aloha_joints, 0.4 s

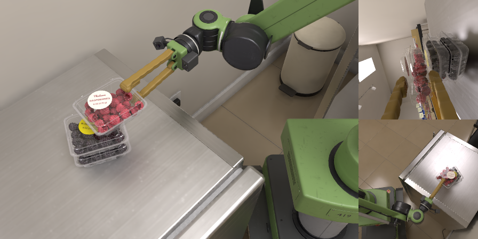R joints 114 10 139 86 71 1, 4 -620 118, 73 -68 -5, -4 4 -100, 41. Torso joints 14. Camera 517 -509 715, -60 -1 -80, 0 100 -1
[1.988, 0.176, 2.428, 1.503, 1.244, 0.012, 0.43, 0.014]

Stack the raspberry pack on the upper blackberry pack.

[1.983, 0.214, 2.464, 1.504, 1.235, 0.013, 0.58, 0.014]
